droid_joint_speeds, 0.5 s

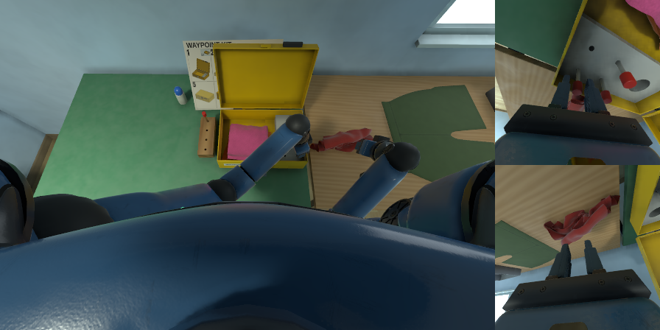R joints 40 -9 133 12 -93 -18, 401 -422 199, 53 -16 -83, 30 96 0, 28. L joints -48 24 78 7 -88 -26, 433 -216 99, 7 -27 -96, 97 26 0, 30. Torso joints 714. Base. Head 0 69. Camera 86 0 834, 36 0 -93, 0 -100 0

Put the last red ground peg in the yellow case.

[0.00, 0.00, 0.00, 0.00, 0.00, 0.00, 0.70, 0.08, -0.06, 0.35, 0.01, -0.29, -0.01, 0.68, 0.000, 0.000, 0.000, 0.000, 0.00, 0.00]
